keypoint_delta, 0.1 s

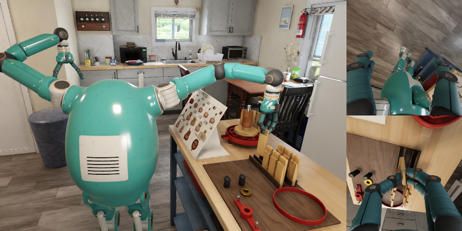R 418 420 913, 0 100 -1, 88 0 47, 4, tips 0 -12 145, 12 9 146, -12 9 146. L -591 267 1255, 0 100 0, 76 0 65, 126, tips 0 75 145, 12 -74 147, -12 -74 147. Base. Camera 605, 0 36 93, 100 -1 0

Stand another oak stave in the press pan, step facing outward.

R509494526508499498494499503t500526485i500480489m500479490 L500500500 B500500500
